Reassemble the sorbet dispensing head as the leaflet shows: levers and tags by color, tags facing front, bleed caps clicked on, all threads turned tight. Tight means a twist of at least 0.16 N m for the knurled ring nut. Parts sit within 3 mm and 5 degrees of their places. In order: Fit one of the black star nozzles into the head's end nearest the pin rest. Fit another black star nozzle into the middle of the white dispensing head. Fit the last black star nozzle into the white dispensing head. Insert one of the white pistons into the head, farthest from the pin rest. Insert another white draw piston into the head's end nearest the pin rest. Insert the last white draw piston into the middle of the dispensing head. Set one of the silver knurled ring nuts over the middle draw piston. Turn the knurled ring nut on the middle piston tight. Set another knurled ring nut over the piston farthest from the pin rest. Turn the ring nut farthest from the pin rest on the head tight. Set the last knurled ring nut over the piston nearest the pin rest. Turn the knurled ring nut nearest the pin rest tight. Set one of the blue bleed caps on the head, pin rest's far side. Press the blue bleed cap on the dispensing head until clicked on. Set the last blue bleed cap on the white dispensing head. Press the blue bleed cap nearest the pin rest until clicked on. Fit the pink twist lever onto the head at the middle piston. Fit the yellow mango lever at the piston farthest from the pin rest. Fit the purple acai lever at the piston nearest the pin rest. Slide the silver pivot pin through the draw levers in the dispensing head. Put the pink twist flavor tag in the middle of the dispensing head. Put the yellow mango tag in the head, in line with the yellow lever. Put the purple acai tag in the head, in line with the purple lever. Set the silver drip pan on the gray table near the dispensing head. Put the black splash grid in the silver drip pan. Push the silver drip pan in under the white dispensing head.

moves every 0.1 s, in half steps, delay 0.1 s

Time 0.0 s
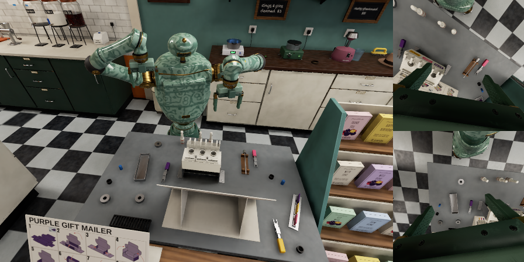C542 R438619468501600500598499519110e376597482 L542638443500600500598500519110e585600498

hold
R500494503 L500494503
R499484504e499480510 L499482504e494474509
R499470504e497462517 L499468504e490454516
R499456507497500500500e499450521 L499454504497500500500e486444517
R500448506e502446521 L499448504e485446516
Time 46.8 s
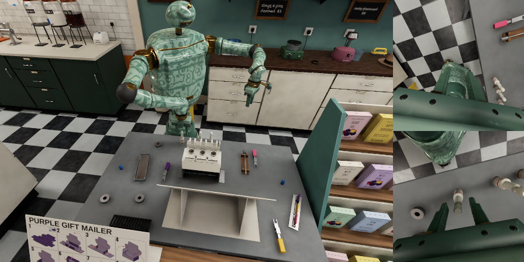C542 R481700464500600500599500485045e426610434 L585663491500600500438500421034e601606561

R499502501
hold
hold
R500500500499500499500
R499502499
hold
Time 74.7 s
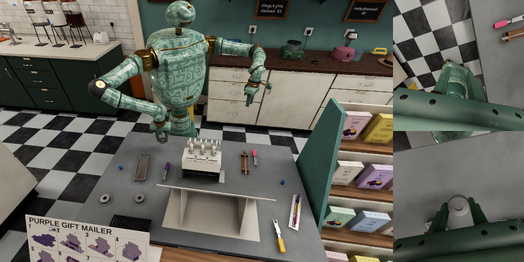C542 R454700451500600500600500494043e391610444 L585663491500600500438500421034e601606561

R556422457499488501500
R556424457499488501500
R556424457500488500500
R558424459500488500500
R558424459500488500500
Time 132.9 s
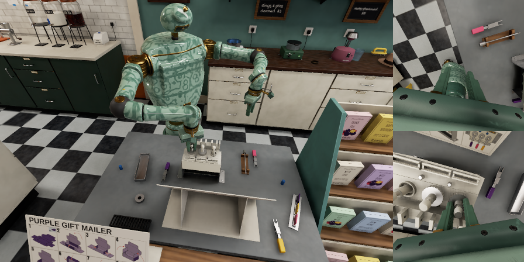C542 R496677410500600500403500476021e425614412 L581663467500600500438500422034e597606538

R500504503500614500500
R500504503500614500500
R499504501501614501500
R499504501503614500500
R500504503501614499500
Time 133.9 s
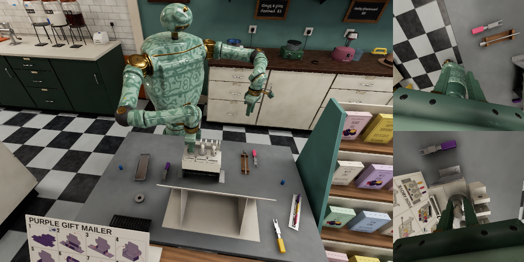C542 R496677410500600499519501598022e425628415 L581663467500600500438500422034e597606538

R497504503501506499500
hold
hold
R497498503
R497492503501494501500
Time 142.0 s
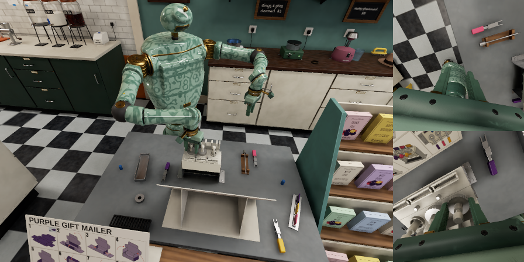C542 R496680410500600500411500545043e424620413 L581663467500600500438500422034e597606538

R499500501500526500500
hold
hold
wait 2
R499500501500502500510
R499500501500502500505
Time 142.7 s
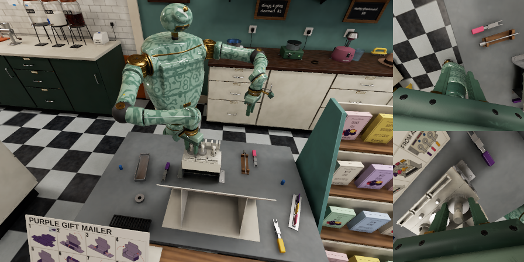C542 R496680410501600500420500560042e424622414 L581663467500600500438500422034e597606538

hold
hold
R500490500
R500478500
R500458500
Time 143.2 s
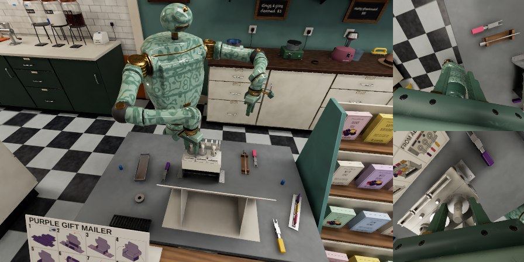C542 R496679410501600500421500561047e424622414 L581663467500600500438500422034e597606538

R500438500
R493434496500496500500
R479442487500486500500
R457462472501470501500
R436486457500454500500
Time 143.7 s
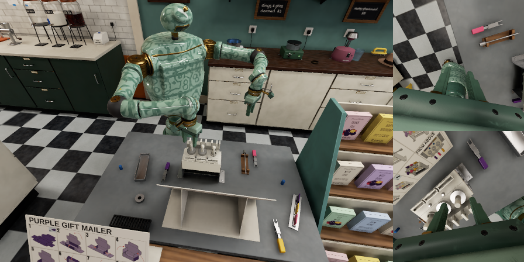C542 R493664408501600500416501555048e422614412 L581663467500600500438500422034e597606538

R425512448500446500505
R420530444500444500500
R420538444500442500511
R422544445500442500500
R425548448500444500505
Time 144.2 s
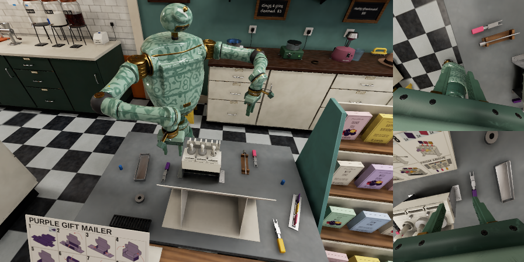C542 R473670394500600501400500507059e406611414 L581663467500600500438500422034e597606538

R426554450497446500500
R428558451499448499503
R429562452500448500500
R432562452500450500500
R432562452499450499500
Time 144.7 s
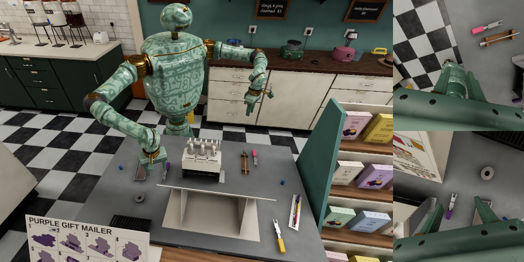C542 R453686380500600501409500459067e396613418 L581663467500600500438500422034e597606538

R432562452497450500500
R433560454497450500500
R442552459499458499503
R457538469499468499500
R474522483499480501500
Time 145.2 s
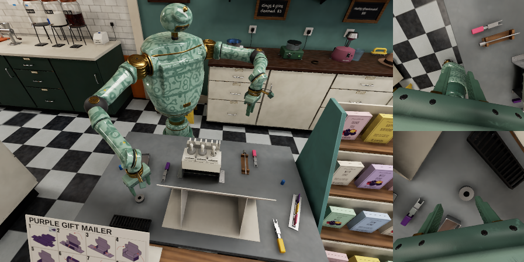C542 R436701368500600501434501425070e394618419 L581663467500600500438500422034e597606538

R489508494499492501500
hold
hold
hold
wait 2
R496522499
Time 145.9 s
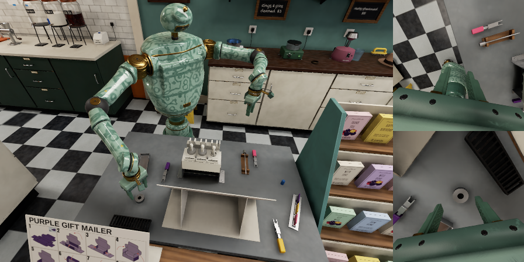C542 R434703367500600500438500421070e395619419 L581663467500600500438500422034e597606538

R491546497
R493552499
R497542500500500497500
R499538501
R499534501
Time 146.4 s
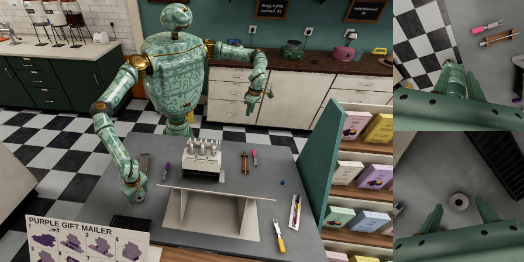C542 R433714366500600501438501421070e398624419 L581663467500600500438500422034e597606538

R500520500
hold
hold
hold
R500498500500500500464
hold
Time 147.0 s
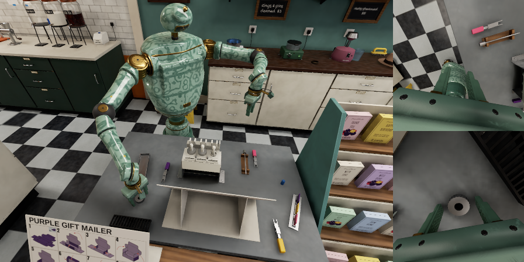C542 R432717366501600500438501421070e400627420 L581663467500600500438500422034e597606538

hold
hold
R501494501
R503484503500498500500
R507464504499492501500
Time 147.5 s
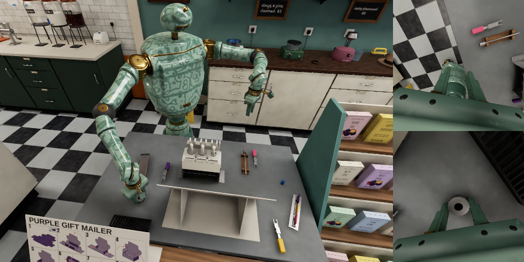C542 R433717366501600500439501421043e400627420 L581663467500600500438500422034e597606538

R517440508499484501500
R530422513500476500500
R538412518501468499500
R550414524501458501500
R562424528501448501500
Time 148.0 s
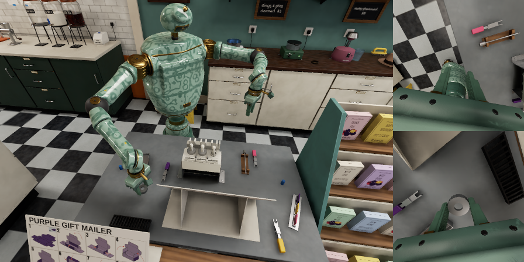C542 R440699369500600500457500410043e395618419 L581663467500600500438500422034e597606538

R574434533500440500500
R582442536500432500500
R585448539500428500500
R587448540501428499500
R587448540501430499500
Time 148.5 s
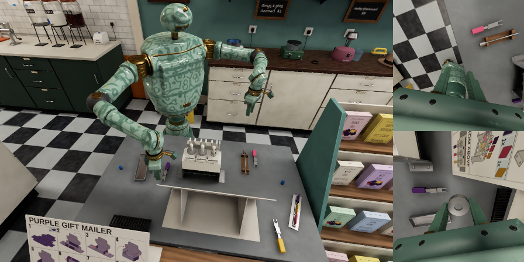C542 R461683378500600500515500401043e401612416 L581663467500600500438500422034e597606538

R587450538500430500500
R587450538500428500500
R588450539500428500500
R588452539500428500500
R587454540500428500500
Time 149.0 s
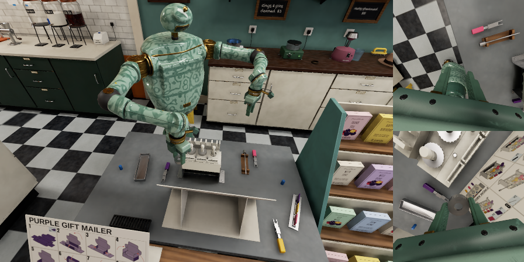C542 R485670389500600500573500432043e416605412 L581663467500600500438500422034e597606538

R587462540500426500500
R589472540501426499500
R591484542501426499500
R592492540499424499500
R585500539499428499500
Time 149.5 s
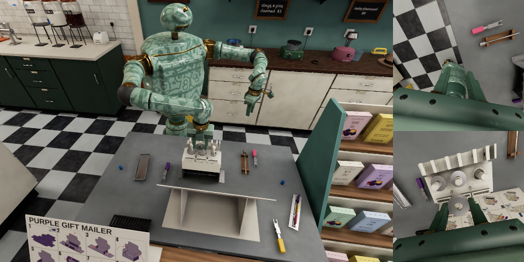C542 R509662399500600500600500494043e437599412 L581663467500600500438500422034e597606538

R575506535501438499500
R555510527501454499500
R533512515499472499500
R513508507499488499500
hold
